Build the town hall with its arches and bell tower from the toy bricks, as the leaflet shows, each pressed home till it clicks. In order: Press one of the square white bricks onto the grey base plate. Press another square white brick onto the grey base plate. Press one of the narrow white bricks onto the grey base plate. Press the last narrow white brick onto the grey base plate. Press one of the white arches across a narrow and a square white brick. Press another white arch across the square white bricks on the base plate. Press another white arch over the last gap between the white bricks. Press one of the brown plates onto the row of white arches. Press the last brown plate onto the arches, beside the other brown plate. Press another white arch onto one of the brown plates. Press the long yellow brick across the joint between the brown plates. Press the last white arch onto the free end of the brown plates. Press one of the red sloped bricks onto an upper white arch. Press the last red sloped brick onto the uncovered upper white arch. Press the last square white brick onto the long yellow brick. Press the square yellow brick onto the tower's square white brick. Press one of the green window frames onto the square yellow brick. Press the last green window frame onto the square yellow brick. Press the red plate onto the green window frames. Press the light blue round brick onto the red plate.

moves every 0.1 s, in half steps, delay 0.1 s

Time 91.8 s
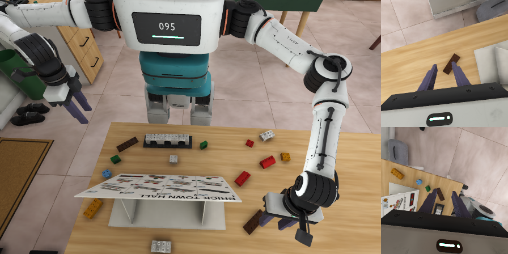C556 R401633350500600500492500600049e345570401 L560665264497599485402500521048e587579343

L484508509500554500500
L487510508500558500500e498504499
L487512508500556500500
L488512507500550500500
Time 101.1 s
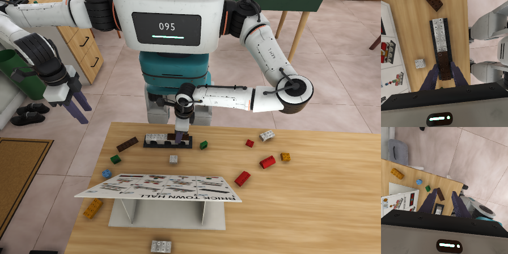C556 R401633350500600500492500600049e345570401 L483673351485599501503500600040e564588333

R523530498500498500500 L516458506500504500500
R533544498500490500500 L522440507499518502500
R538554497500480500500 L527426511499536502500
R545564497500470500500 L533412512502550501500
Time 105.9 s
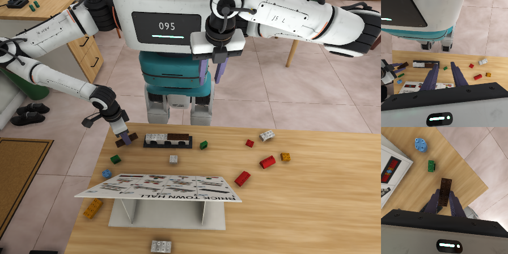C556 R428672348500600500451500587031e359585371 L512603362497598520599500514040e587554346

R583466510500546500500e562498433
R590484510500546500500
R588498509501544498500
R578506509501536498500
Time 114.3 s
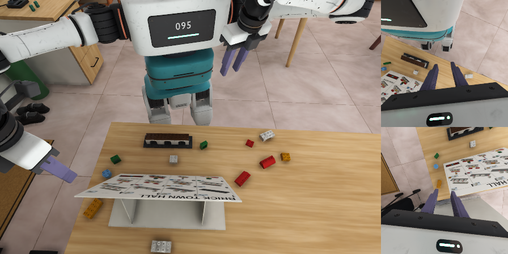C556 R421607285500600500591500459041e375564339 L531603376491598518588500547040e607554386

R494500501
B500500500
R500500500 B500500503
L500500500 B500500505
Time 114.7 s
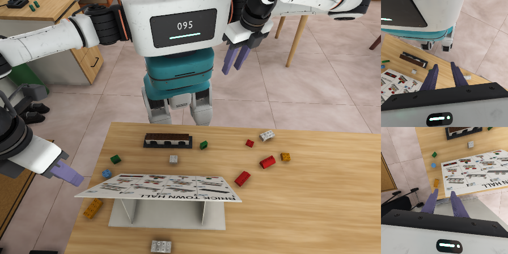C556 R424607284500600500592500462041e377564337 L532603377490598517587500549040e608554389

B500500507
B500500508
B500500509
B500500510
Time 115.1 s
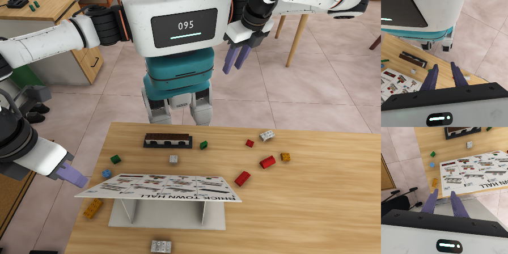C556 R427607283500600500593500464041e379564335 L533603378490598517586500551040e608554391

B500500512
B500500513
B500500514
B500500514
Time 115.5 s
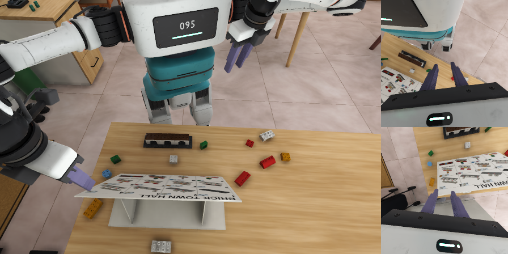C556 R432607281500600500594500467041e382564331 L534603380489598517584500554040e609554396

B500500515
B500500516
B500500516
B500500517
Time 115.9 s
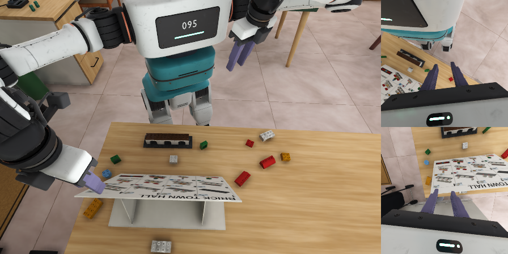C556 R439607279500600500596500471041e386564327 L536603382489598516582500558040e611554402

B500500517
B500500517
B500500517
B500500517
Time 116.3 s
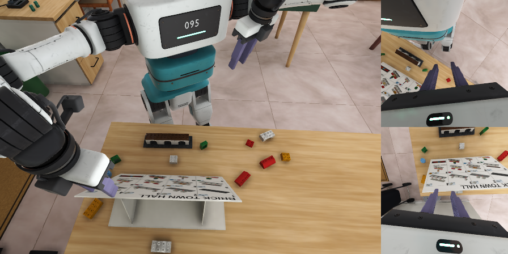C556 R446607277500600500597500476041e391564322 L538603385488598516579500562040e611554408

B500500517
B500500517
B500500516
B500500515
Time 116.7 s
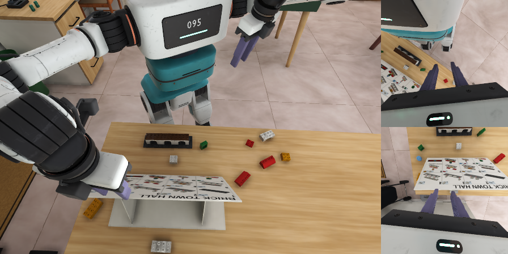C556 R454607275500600500598500482041e397564317 L540603388487598515575500566040e612554415

B500500515
B500500514
B500500513
B500500511
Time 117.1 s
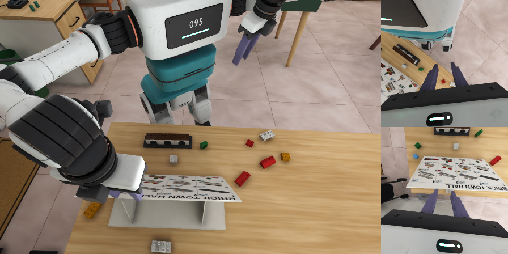C556 R461607274500600500599500486041e402564313 L542603391486598514572500569040e612554421

B500500510
B500500509
B500500508
B500500507
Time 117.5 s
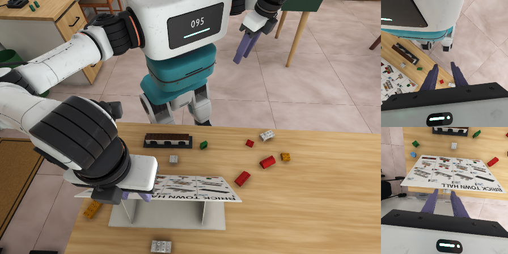C556 R466607273500600500599500489041e406564311 L543603393486598514570500572040e612554425

B500500505
B500500503
B500500502
hold
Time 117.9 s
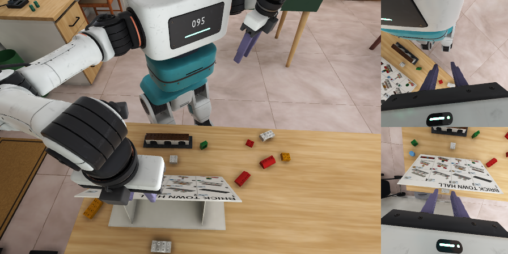C556 R468607273500600500600500491041e407564309 L543603394486598514569500573040e612554427

hold
hold
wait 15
Re499490502
Re497476505
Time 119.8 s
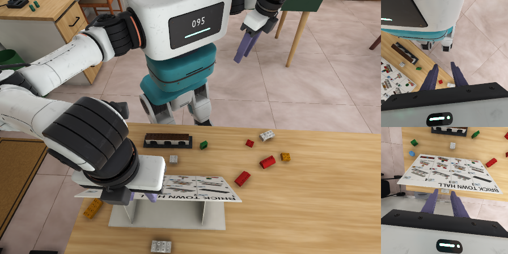C556 R469607273500600500600500491041e408564309 L543603394486598514568500573040e612554428

Re494468508
Re493466510
Re496466509
Re498466511
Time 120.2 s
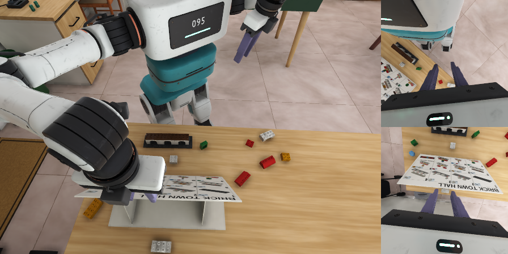C556 R469607273500600500600500491041e407558311 L543602394486598514568500573040e612554428

Re501466510
Re499466512
Re502464511
Re504462512
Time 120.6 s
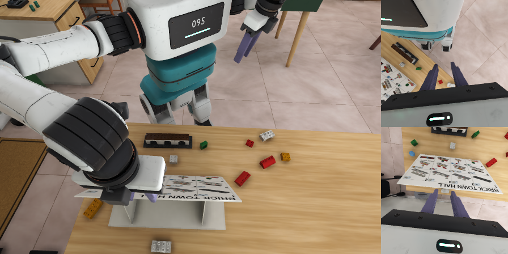C556 R469607273500600500600500491041e406550313 L543602394486598514568500573040e612554428

Re505462513
R502500501e507462514
Re510460517
R500500500e510464514
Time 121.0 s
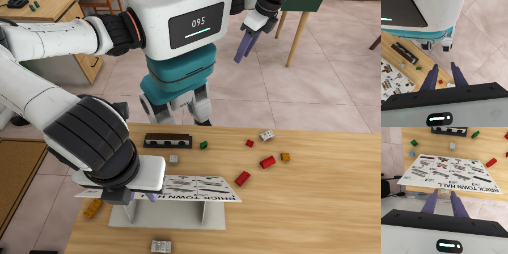C556 R469607273500600500600500491041e407542316 L543603394486598514568500573040e612554428

Re504482508
hold
hold
hold
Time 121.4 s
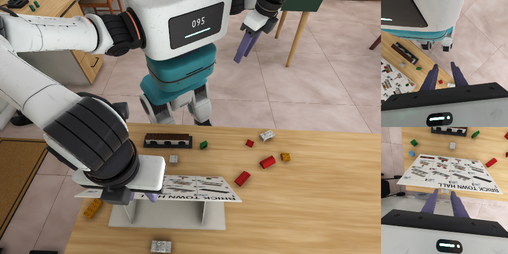C556 R469607273500600500600500491041e409537318 L543603394486598514569500573040e612554428

R501482496500500500539
R501472488e506508492
R505498472e512528479
R506538456e518542469
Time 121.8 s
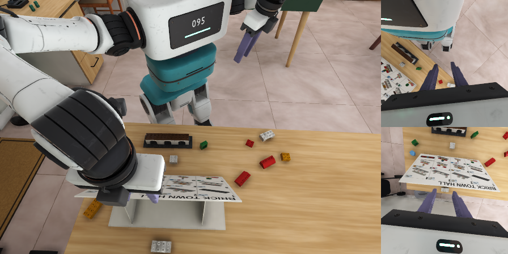C556 R469604271500600500600500491062e409538318 L544602394486598514568500573040e612554428

R507564450e520554467
R506576451500498500500e520554470
R506584456
R505586460
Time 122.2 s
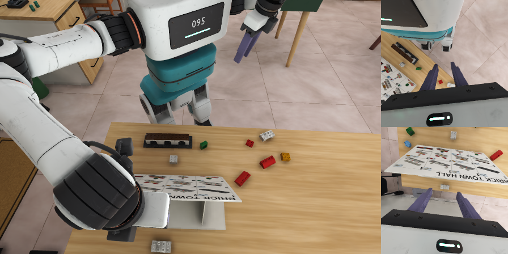C556 R470618260500600501600500492080e414549311 L543602394486598514568500573040e612554428

R503588466498498499500
R503588471
R504590476
R505590479
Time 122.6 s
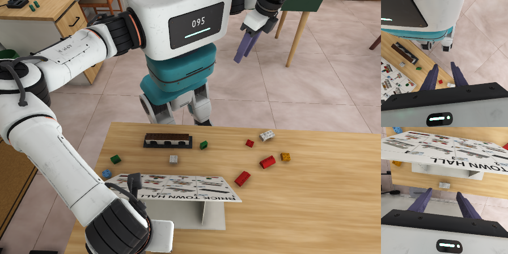C556 R471638253500600501600500493080e419557306 L543602394486598514568500573040e612554428

R502592482497498501500
R502592487
R500584493e520536492
R501574496e522530493
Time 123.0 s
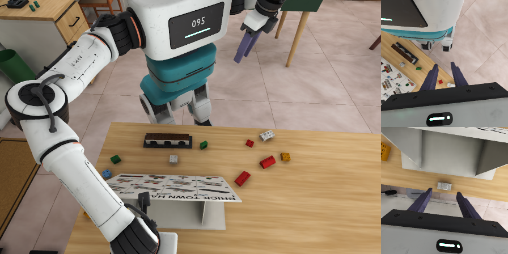C556 R472659250499600500600501494080e425566304 L543603394486598514568500573040e612554428

R502560497
R500546500
R500524500
hold
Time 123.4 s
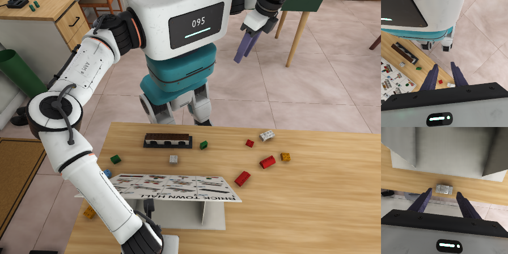C556 R472671249500600500600500494080e429572303 L543603394486598514568500573040e612554428

hold
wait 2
R497516501500498500500
R497532501
R499542502
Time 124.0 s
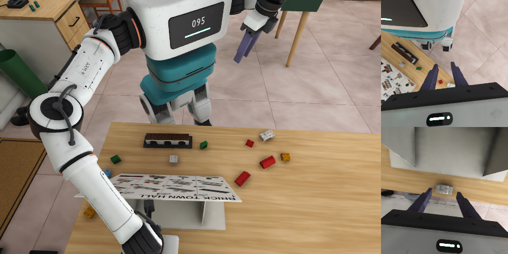C556 R472672249500600500600500495080e429574303 L543603394486598514568500573040e612554428

R502544501
R502536501
R501524498
R498512499
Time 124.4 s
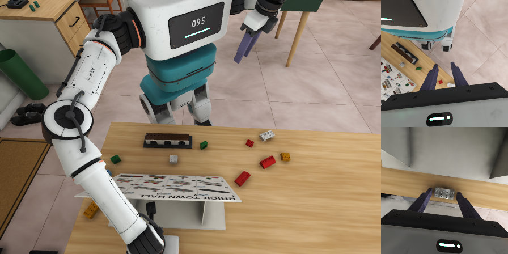C556 R472681250500600500600500495080e431579302 L543603394486598514568500573040e612554428

hold
hold
hold
R500500500500500500460
R500500500501500498460
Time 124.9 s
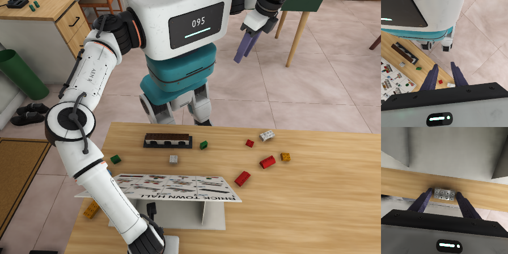C556 R472683249500600500600500495080e432580303 L543603394486598514568500573040e612554428

R500500500501500498460
R500500500
R500500500499500502460
R500500500499500502490
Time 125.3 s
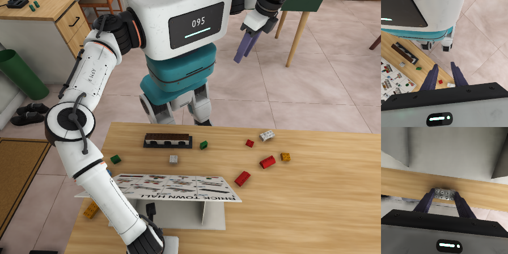C556 R472683249500600500600500495063e432580303 L543603394486598514568500573040e612554428

R500500500500500500490
R500500500500500500490
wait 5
R500480500
R500456500500498500500
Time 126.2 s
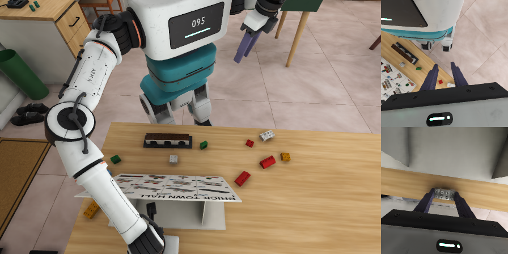C556 R472683249500600500600500495063e432580303 L543603394486598514568500573040e612554428

R500434500
R502420501501496498500
R503406502500494500500
R503398502500494500500
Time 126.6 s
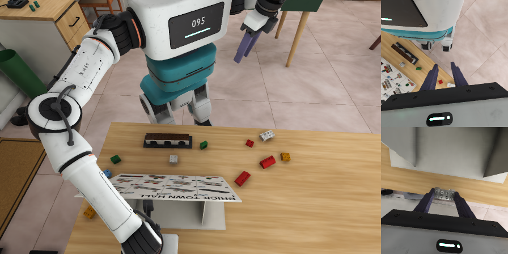C556 R472669249500600499600500497063e427572303 L543603394486598514568500573040e612554428

R504394505502494501500e487446508
R506394506502492501500
R509394508500492500500
R511396512500492500500
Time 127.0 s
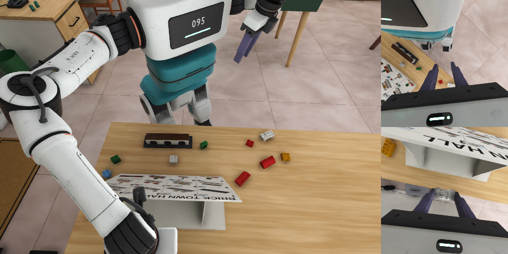C556 R473646250500600499600500502063e423561305 L543603394486598514568500573040e612554428

R515398517502490501500
R518400524502490501500
R521404536500490500500
R524412550500490500500
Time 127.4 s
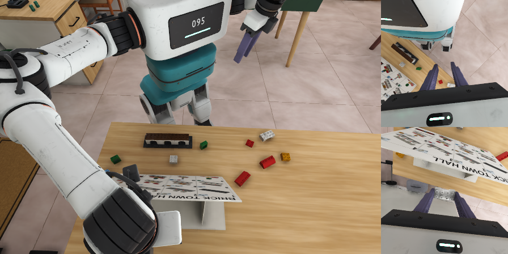C556 R476623254500600499600500509063e422552307 L544603394486598514568500573040e612554428

R527430567502490501500e491462518
R529450582502490501500e486466517
R528474594502488501500e480478515
R528494601503488499500
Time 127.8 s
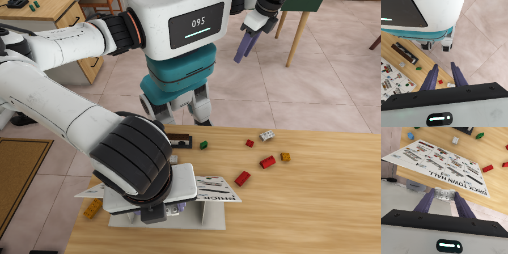C556 R482607268500600498599500517063e419544311 L544602394486598514568500573040e612554428

R526510602503488499500
R525518603503488499500
R523526602503488499500
R522530599503488499500
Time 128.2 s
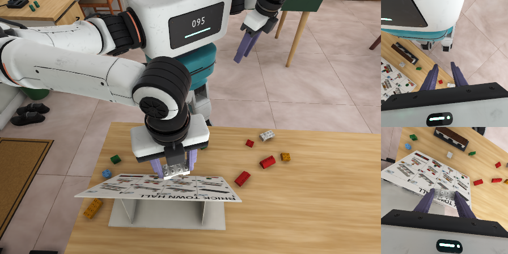C556 R488608291500600499596500526063e415542313 L543603394486598514569500573040e612554428

R522534599503488499500e512492501
R522536599503486499500e519488501
R523538598501486498500
R522542597501488498500
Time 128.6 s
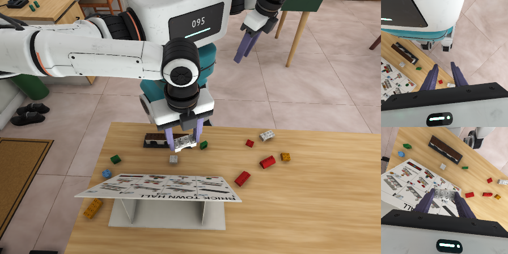C556 R492615313500600499593501536063e417540313 L543603394486598514568500573040e612554428

R520548593503488499500
R520556585503488499500
R515562571503490499500
R510564553503492499500
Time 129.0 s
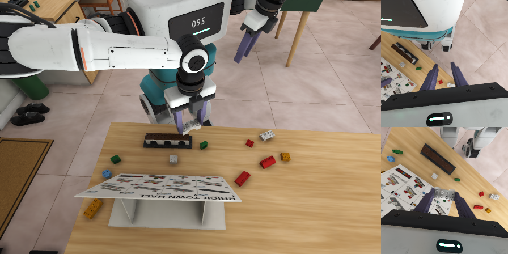C556 R497626333500600499590500544063e428539311 L543602394486598514568500573040e612554428

R506560531501494498500
R503548514e526510493
R502526504500498500500
hold
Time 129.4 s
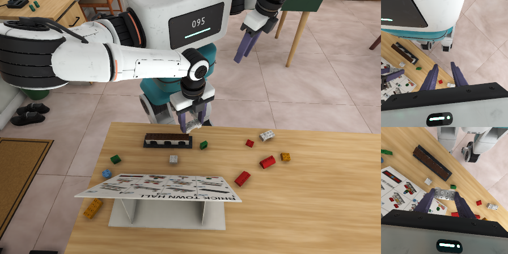C556 R498639341500600500588500548063e437542309 L543602394486598514569500573040e612554428

R500500500
hold
B500500499
B500500493
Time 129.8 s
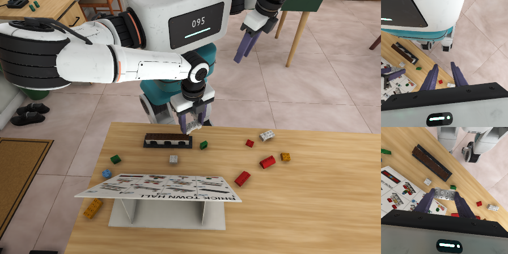C556 R498640342500600500587500549063e438542309 L543603394486598514569500573040e612554428

B500500480
R498500499 B500500466
B500500453
L498500499 B500500443
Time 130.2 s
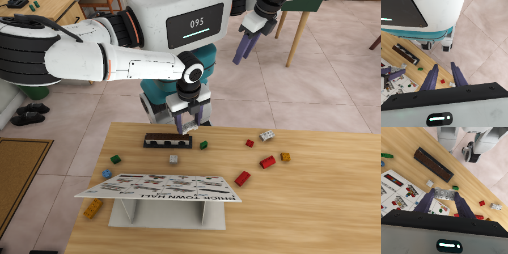C556 R494640341500600500590500544063e431542312 L542603390486598514573500569040e612554420

B500500435
B500500430
R498500499 B500500429
B500500430
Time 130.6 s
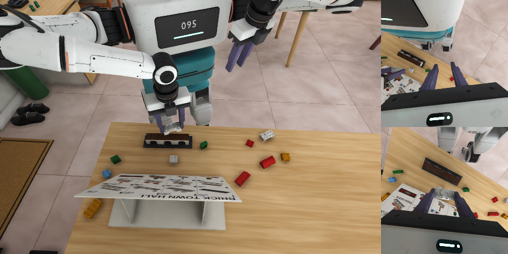C556 R477640340500600500597500525063e410542324 L534603379489598517585500553040e609554395

L500500500 B500500434
B500500441
B500500451
R502500501 B500500463
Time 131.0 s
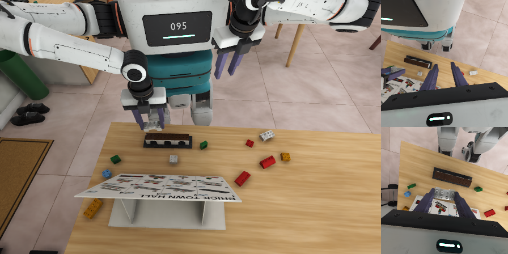C556 R460640343500600500600500505063e391542341 L524603370493598519594500535040e601554370

B500500476
B500500489
R503500499 L502500501
hold
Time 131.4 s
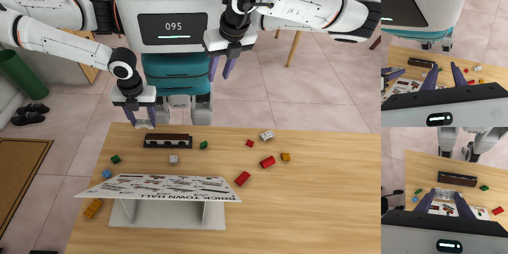C556 R454640345500600500600500497063e385542348 L519603367495598519596500527040e596554360

hold
hold
hold
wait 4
R501518506
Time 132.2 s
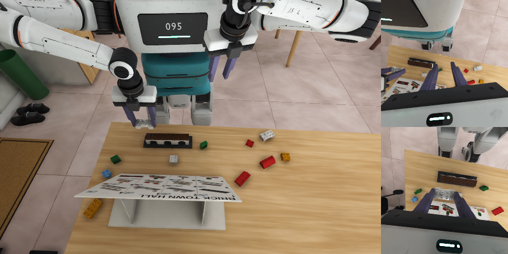C556 R454640345500600500600500497063e385542348 L520603367495598519596500527040e596554360

R501538510
R503556514
R502568518
R502574518
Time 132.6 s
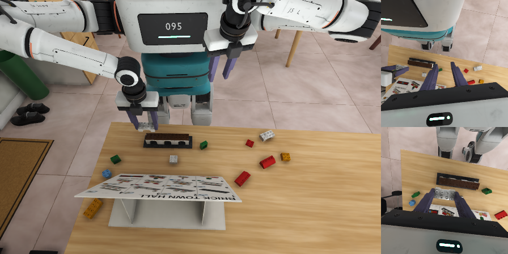C556 R455649347500600500600500497063e388546345 L520603367495598519596500527040e596554360

R502572516e527538475
R501560510498498499500
R501546506
R501530503500500500500
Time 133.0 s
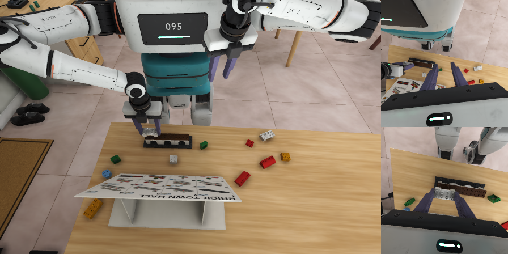C556 R455664350500600500600500498063e393554339 L520603367495598519596500527040e596554360

R500518500e496524495
R500510500e491528499
R498506499e490522501
hold
